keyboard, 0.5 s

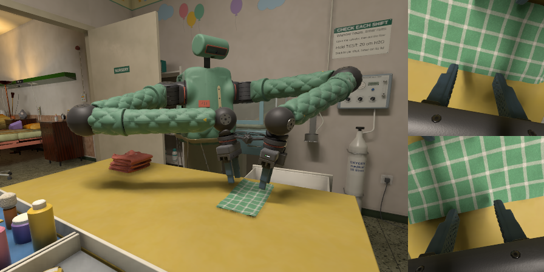R 103 263 707, 16 98 -10, -51 0 -86, 49. L 197 264 654, -16 98 9, 50 0 86, 49. Base. Camera 1143, 0 16 99, 100 2 0

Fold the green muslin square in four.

R> d6 f32 w1 i1 j1 L> a8 f32 w9 k1 l1
